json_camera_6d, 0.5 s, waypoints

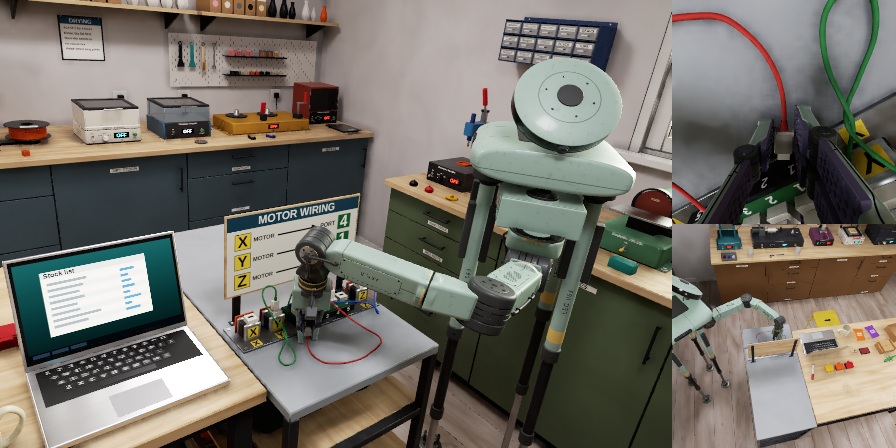R -65 255 1167, -9 84 53, -100 -7 -6, 18. Base. Camera 704, 9 -92 -38
{"arm": {"position": [-0.065, 0.255, 1.167], "rotation": [0.013, 0.533, -0.846, -0.995, -0.073, -0.062], "gripper": 0.018}, "base": [0.000, 0.000, 0.000]}

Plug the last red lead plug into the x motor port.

{"arm": {"position": [-0.065, 0.248, 1.164], "rotation": [-0.007, 0.522, -0.853, -0.996, -0.079, -0.040], "gripper": 0.000}, "base": [0.000, 0.000, 0.000]}
